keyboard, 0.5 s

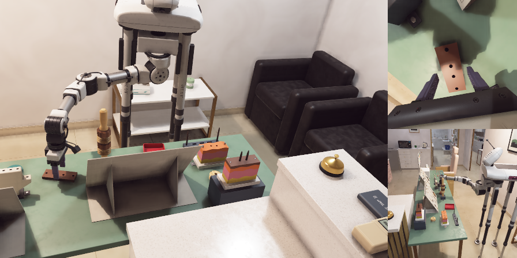R -435 1025 1154, 0 100 0, -2 0 -100, 68. Base. Camera 1061, 7 55 83, 99 -12 0

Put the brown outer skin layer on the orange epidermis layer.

> f16 x29
